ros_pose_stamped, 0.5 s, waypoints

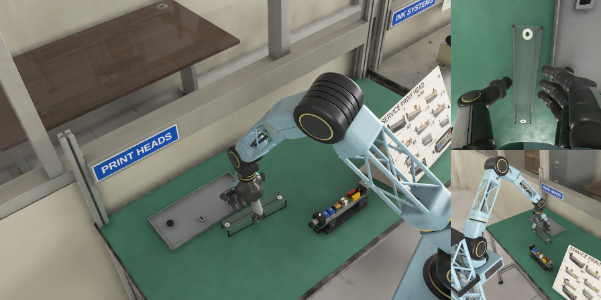R 706 -24 48, 1 -1 -100, 91 -42 2, 55, tips 0 -40 176, 30 38 178, 0 38 178, -30 38 178. Base. Camera 107 789 1279, 47 -56 -68, -81 -57 -8
pose: {position: {x: 0.7057, y: -0.0238, z: 0.0477}, orientation: {x: 0.842, y: 0.539, z: 0.002, w: 0.010}}
gripper: {position: 0.0548}
thumb: {thumb_x: 0.0000, thumb_y: -0.0402, thumb_z: 0.1755}
index: {index_x: 0.0303, index_y: 0.0380, index_z: 0.1780}
middle: {middle_x: 0.0000, middle_y: 0.0379, middle_z: 0.1780}
ring: {ring_x: -0.0303, ring_y: 0.0381, ring_z: 0.1780}
base: {forward: 0.0000, left: 0.0000, turn_left: 0.000}

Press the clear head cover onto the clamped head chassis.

pose: {position: {x: 0.7049, y: -0.0230, z: 0.0384}, orientation: {x: 0.842, y: 0.539, z: 0.004, w: 0.010}}
gripper: {position: 0.0338}
thumb: {thumb_x: 0.0000, thumb_y: -0.0245, thumb_z: 0.1727}
index: {index_x: 0.0303, index_y: 0.0284, index_z: 0.1767}
middle: {middle_x: 0.0000, middle_y: 0.0285, middle_z: 0.1767}
ring: {ring_x: -0.0303, ring_y: 0.0285, ring_z: 0.1767}
base: {forward: 0.0001, left: 0.0000, turn_left: 0.000}
